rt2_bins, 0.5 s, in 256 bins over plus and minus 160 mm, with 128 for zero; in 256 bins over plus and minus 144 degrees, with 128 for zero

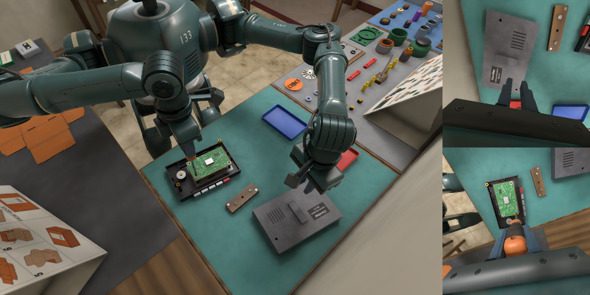R 415 -47 207, -1 2 -100, 99 12 -1, 31. L 580 190 111, 0 0 -100, -100 -7 0, 18. Base. Camera 756 -77 676, -53 18 -83, 39 92 -5

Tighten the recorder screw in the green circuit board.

0 129 130 128 129 128 181 254 128 128 128 128 128 128 213 128 128 128
